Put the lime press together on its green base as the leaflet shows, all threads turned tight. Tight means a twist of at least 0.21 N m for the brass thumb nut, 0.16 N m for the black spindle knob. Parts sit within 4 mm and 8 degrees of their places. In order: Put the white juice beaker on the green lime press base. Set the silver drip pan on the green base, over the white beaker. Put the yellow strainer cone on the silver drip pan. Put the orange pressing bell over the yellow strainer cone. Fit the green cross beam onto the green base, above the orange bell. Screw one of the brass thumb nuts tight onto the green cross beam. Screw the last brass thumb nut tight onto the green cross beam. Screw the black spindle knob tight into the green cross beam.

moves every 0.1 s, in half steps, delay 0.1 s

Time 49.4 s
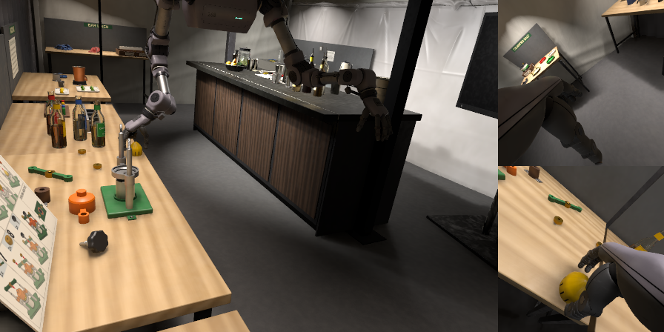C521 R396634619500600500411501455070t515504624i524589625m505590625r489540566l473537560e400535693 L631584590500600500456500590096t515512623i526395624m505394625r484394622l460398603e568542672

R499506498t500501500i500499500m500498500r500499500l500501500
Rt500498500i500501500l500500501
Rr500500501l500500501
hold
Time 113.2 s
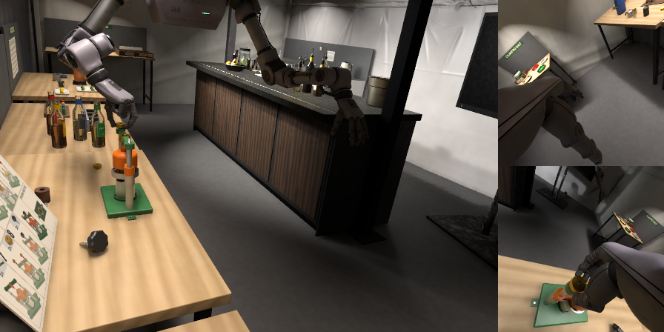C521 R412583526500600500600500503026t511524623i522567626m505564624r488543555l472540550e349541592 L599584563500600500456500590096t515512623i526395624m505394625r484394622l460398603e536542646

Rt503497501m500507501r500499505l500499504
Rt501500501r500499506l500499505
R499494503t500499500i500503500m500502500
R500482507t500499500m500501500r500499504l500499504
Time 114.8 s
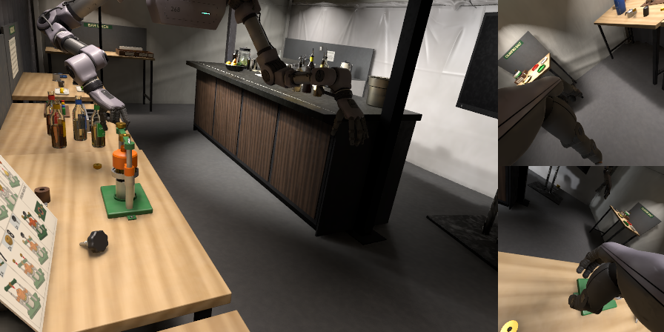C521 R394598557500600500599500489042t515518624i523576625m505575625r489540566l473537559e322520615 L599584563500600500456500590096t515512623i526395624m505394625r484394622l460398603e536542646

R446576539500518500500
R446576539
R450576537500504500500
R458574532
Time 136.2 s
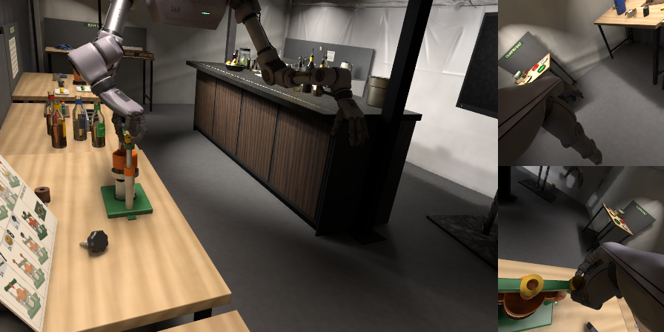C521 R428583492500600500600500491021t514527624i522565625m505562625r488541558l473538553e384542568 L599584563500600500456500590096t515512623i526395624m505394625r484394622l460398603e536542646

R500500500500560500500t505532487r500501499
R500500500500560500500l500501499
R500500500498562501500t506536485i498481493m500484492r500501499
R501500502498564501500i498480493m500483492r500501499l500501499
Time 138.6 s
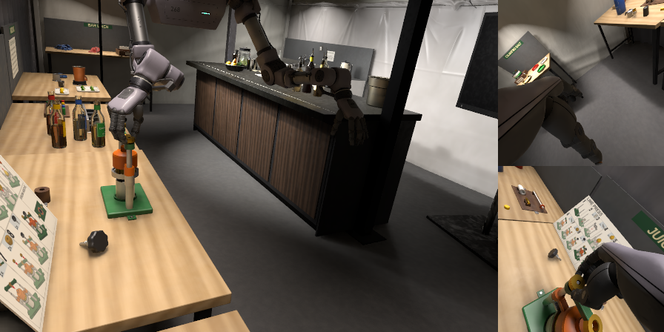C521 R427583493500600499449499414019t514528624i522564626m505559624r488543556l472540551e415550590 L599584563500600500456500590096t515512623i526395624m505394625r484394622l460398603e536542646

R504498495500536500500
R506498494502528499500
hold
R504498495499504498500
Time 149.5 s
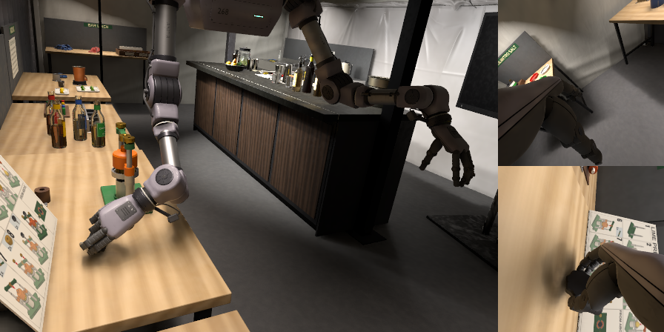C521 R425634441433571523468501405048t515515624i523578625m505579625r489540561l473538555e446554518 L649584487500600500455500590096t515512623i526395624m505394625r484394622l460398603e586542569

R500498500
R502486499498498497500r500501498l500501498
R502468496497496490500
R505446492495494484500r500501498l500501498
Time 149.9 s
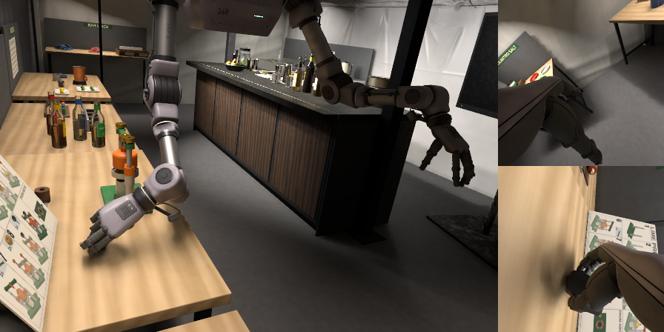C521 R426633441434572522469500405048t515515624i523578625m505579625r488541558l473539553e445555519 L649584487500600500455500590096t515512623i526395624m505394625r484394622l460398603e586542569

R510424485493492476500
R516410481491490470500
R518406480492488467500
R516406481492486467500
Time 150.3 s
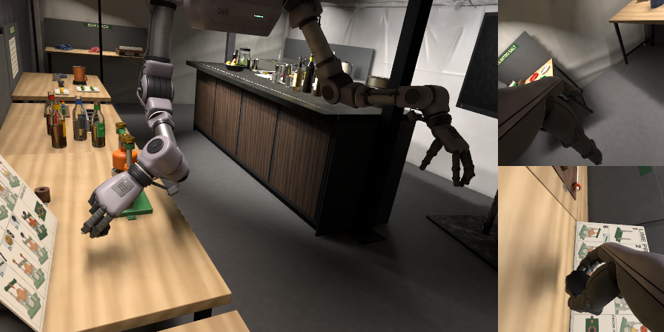C521 R428619438446583515475500403048t515515624i523578625m505579625r488542556l472540551e437556529 L649584487500600500455500590096t515512623i526395624m505394625r484394622l460398603e586542569

R515408482494486466500
R513412483494488466500
R511412484494488466500
R510414485497488467500
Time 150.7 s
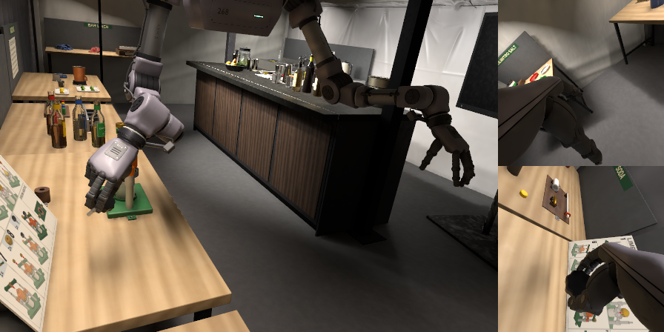C521 R432602434464593507484501401048t515515624i523578625m505579625r488542556l472540551e425555532 L649584487500600500455500590096t515512623i526395624m505394625r484394622l460398603e586542569

R511414487497488467500
R514414489498488466500
R516416492498488466500
R520418495498488466500
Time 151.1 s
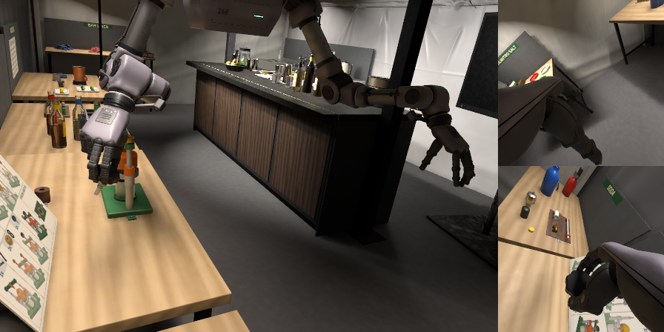C521 R436582431491600501494500400048t514515624i523578625m505579625r488542556l472540551e407548528 L649584487500600500455500590096t515512623i526395624m505394625r484394622l460398603e586542569

R525422499501488467500
R528440504502490473500
R525464506502494480500
R517482506500498488500
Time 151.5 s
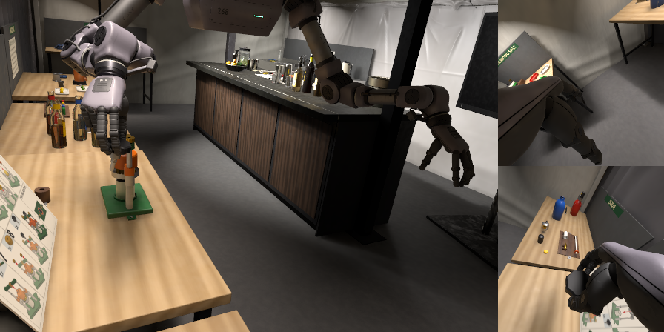C521 R442566431513599501504501400048t514515624i523578625m505579625r488542556l472540551e386533520 L649584487500600500455500590096t515512623i526395624m505394625r484394622l460398603e586542569

R505494501500500496500
hold
R499500498
B499500499
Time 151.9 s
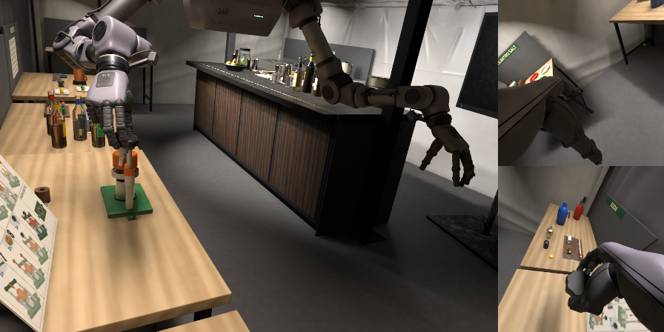C521 R444564432518598502505501400048t514515624i523578625m505579625r488542556l472540551e383529519 L649584487500600500455500589096t515512623i526395624m505394625r484394622l460398603e586542569

B496503492
B492509480
Rt504529493i499485498r500501500 B487516466
B482522452
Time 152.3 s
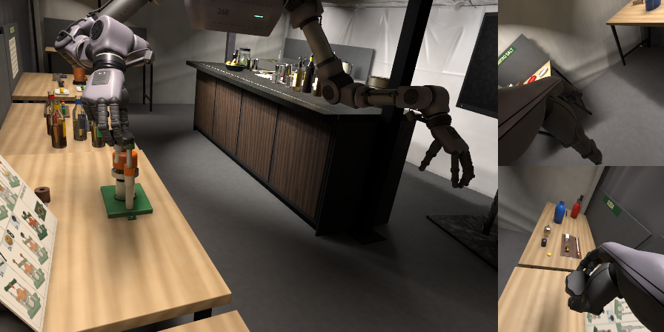C521 R440564437518598501501501400048t514515624i523578625m505579625r488542556l472540551e382529524 L647584483500600500459500591096t515512623i526395624m505394625r484394622l460398603e587542569

B478527441
B475531433
B473534428
B472535426
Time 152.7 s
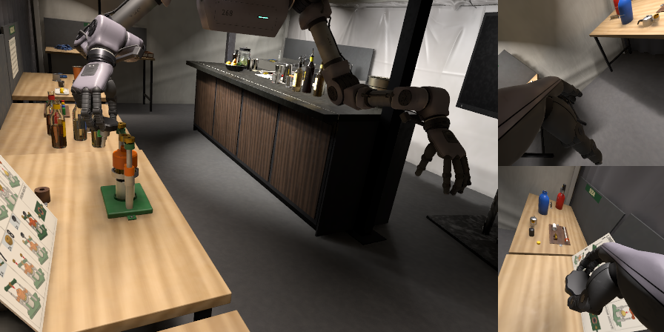C521 R425564457518598498485501401048t515515624i523578626m505579625r488543556l472540551e381529555 L637584472500600500473500596096t515512623i526395624m505394625r484394622l460398603e591542565

B473534427
B475531433
B478528441
B481523449
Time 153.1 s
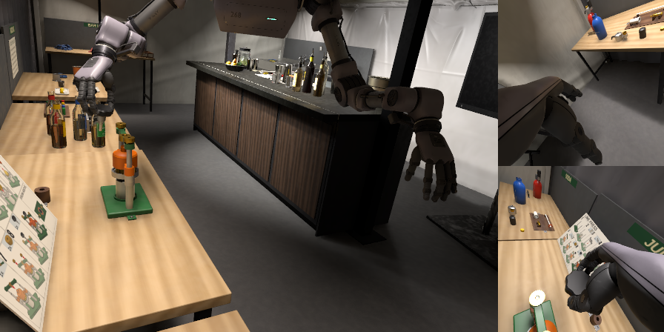C521 R410564493517598494462500407048t515515624i523578626m505579625r488543556l472540551e389529594 L619584458500600500497500600096t515512623i526395624m505394625r484394622l460398603e596542560

B487516464
B491510477
B497504491
hold
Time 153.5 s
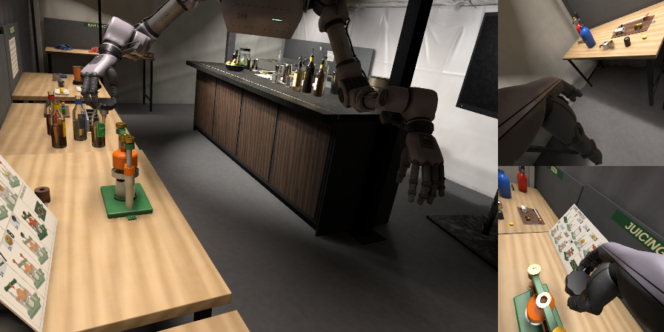C521 R406564509516598492453501411048t515515624i523578626m505579625r488543556l472540551e396529615 L611584453500600500507500600096t515512623i526395624m505394625r484394622l460398603e598542556

hold
hold
hold
hold
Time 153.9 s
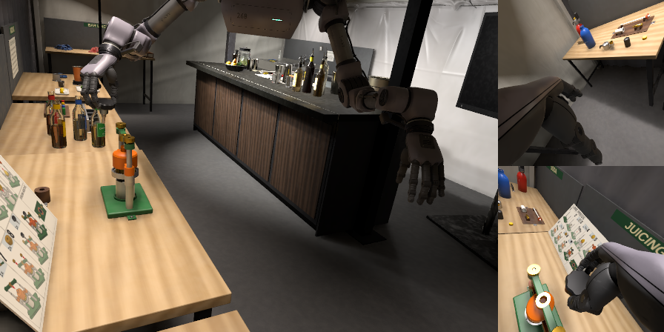C521 R406564509516598492454501411048t515515624i523578626m505579625r488543556l472540551e397529615 L611584453500600500507500600096t515512623i526395624m505394625r484394622l460398603e598542556

R503498501
R519496500496498493500
R538494501495494487500
R549502504492492484500
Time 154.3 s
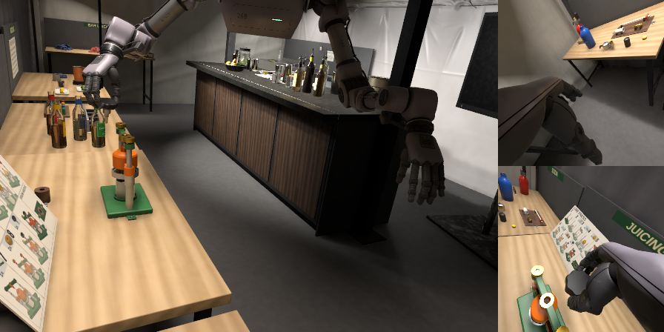C521 R409563509520598491455501411048t515515624i523578626m505579625r488543556l472540551e397529616 L611584453500600500507500600096t515512623i526395624m505394625r484394622l460398603e598542556

R550512505492494484500
R538518505495496487500
R522516501495496491500t502529493
R509514499497498495500
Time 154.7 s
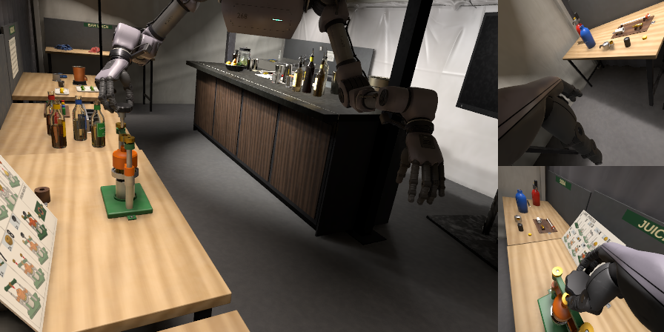C521 R418565509530595487459501409048t515515624i523578626m505579625r488543556l472540551e402533619 L611584453500600500507500600096t515512623i526395624m505394625r484394622l460398603e598542556

R503512501500498496500
R501506502
R498502501499500498500
hold
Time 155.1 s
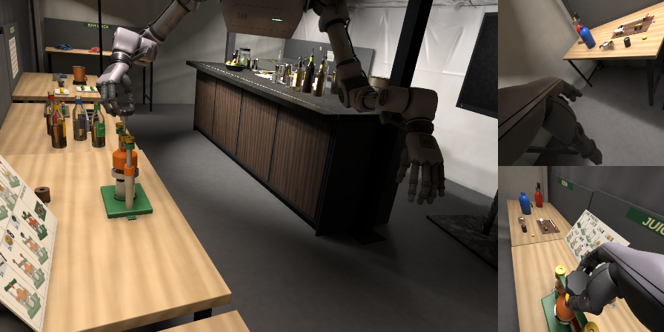C521 R419567510533594487460501408048t515515624i523578626m505579625r488543556l472540551e403534620 L611584453500600500507500600096t515512623i526395624m505394625r484394622l460398603e598542556

hold
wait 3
R499500498
R501500497
hold
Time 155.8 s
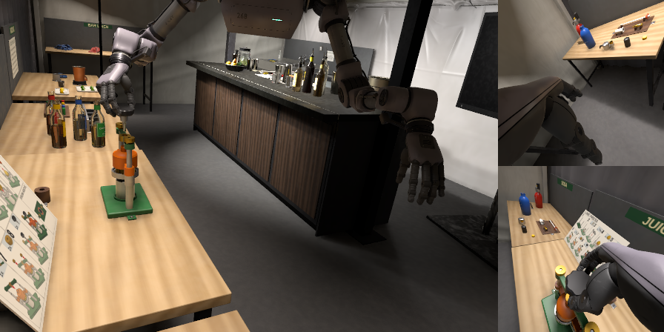C521 R419568509533593486460501409048t515515624i523578626m505579625r488543556l472540551e403534620 L611584453500600500507500600096t515512623i526395624m505394625r484394622l460398603e598542556

hold
hold
R501504502497500502500
R504510502495500503500
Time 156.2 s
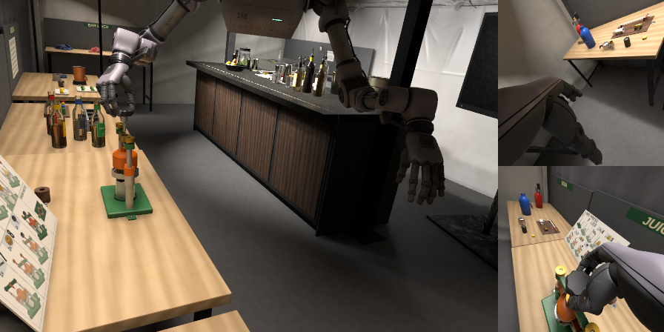C521 R419568509533593486460501409048t515515624i523578626m505579625r488543556l472540551e403534620 L611584453500600500507500600096t515512623i526395624m505394625r484394622l460398603e598542556

R504514502
R502516499
R499518498
R500518500
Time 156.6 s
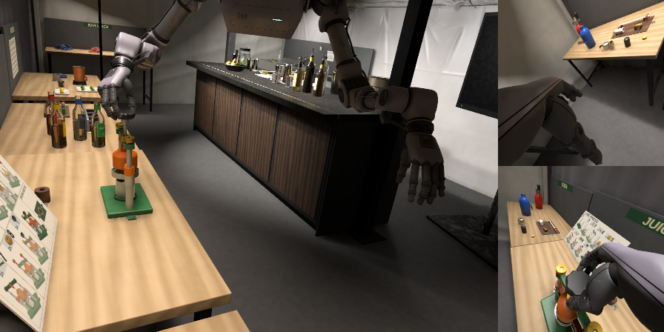C521 R420571509532594484460498409048t515515624i523578626m505579625r488543556l472540551e407537621 L611584453500600500507500600096t515512623i526395624m505394625r484394622l460398603e598542556

R500518500
R500516500
R500512500
R500508500
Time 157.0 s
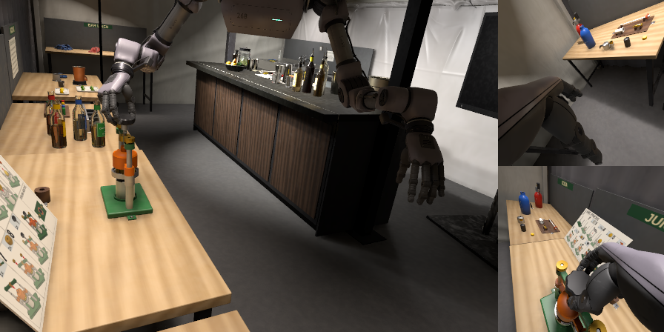C521 R420574509532594484459498409048t515515624i523578626m505579625r488543556l472540551e410539622 L611584453500600500507500600096t515512623i526395624m505394625r484394622l460398603e598542556

R500506500
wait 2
Rt501515498i500493499m500492498
Rt500499500i500499500m500499500
R499498498i500501500m500501500
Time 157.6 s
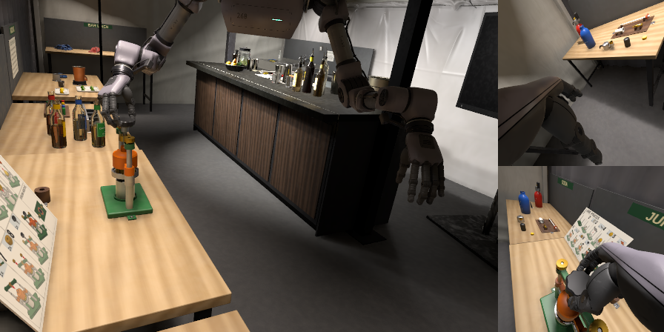C521 R420576510532594484459498409048t514515624i523578626m505579625r488543556l472540551e411540622 L611584453500600500507500600096t515512623i526395624m505394625r484394622l460398603e598542556

R498498497
R499498494502500508500t500501500i500501500m500501500
R498498489506500515500t500501500i500502500m500501500
R499498487512498523500t500497500i500505500m500505500
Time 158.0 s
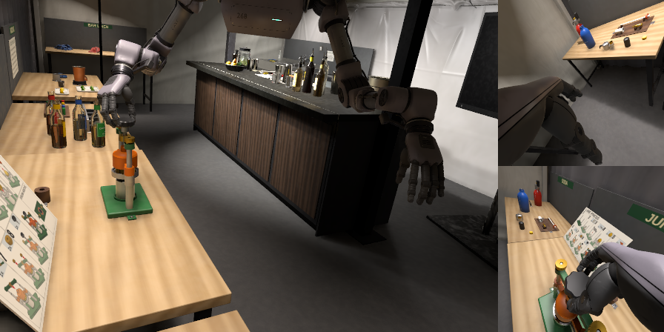C521 R419576509528595486459498409054t514511624i523580626m505580625r488543556l472540551e413541621 L611584453500600500507500600096t515512623i526395624m505394625r484394622l460398603e598542556

R497496483515498533500t501495500i501508500m500508500r500498504l500499504
R499496482517500536500t500496500r500497506l501498505
R502496480518500534500i500503500m500503500r500497507l501498506
R516498472512500521500t500504500r500499506l500499505
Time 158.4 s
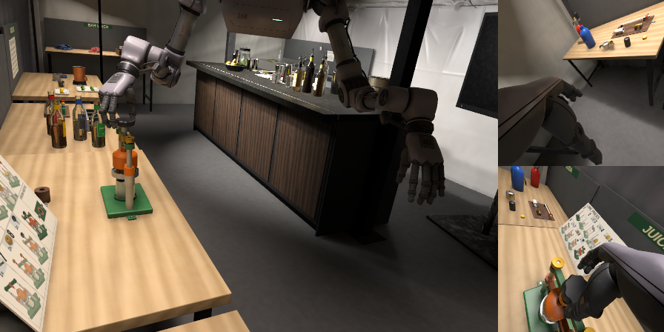C521 R418576506507600496460499408072t515500624i524587626m505588625r489540561l473538555e429551610 L611584453500600500507500600096t515512623i526395624m505394625r484394622l460398603e598542556

R528498460t501507500
R518498448t502510501
R497496444499500503500t500512500r500500501
R471496455t498512500
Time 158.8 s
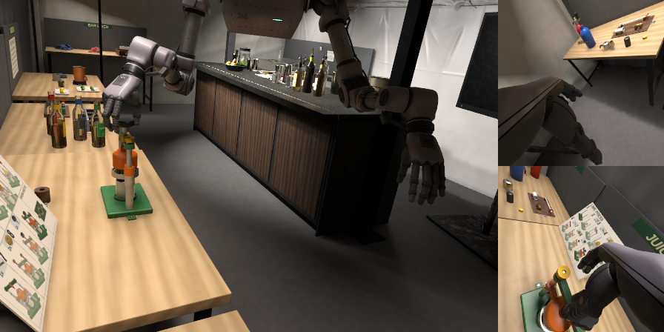C521 R422576498501600500460501408073t519500624i524587626m505587625r489540565l473538559e444555597 L611584453500600500507500600096t515512623i526395624m505394625r484394622l460398603e598542556

R453498472t495511500
R441500495
R443502518t492500500
R458504539t494496500
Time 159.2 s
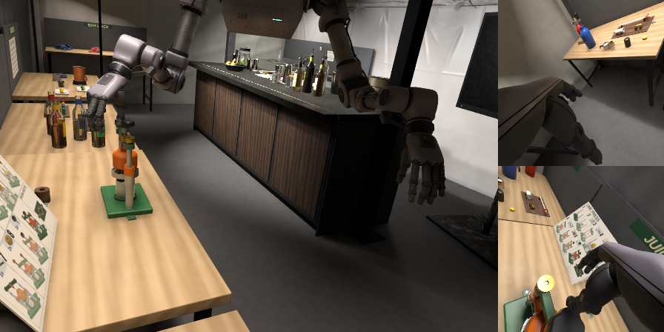C521 R415575493500600500460500408058t518514624i524587626m505587625r489540566l473538559e436553592 L611584453500600500507500600096t515512623i526395624m505394625r484394622l460398603e598542556

R479504550t496493500
R503504552t498491500
R525504546t500489500
R545502529t502489500
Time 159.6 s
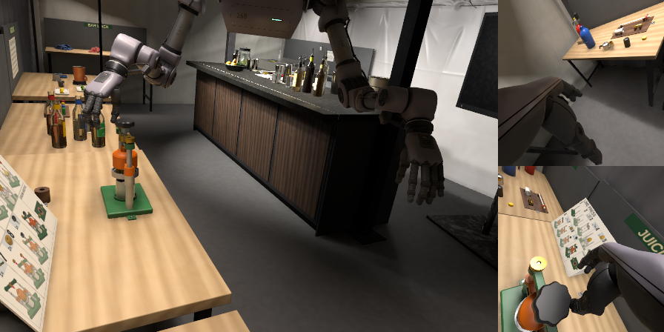C521 R409576502500600500460500408059t510514624i524587626m505587625r489540566l473538559e426551602 L610584453500600500507500600096t515512623i526395624m505394625r484394622l460398603e598542556

R558502507t506492500
R556502481t508497501
R545500462t510503501
R522500447t508507501
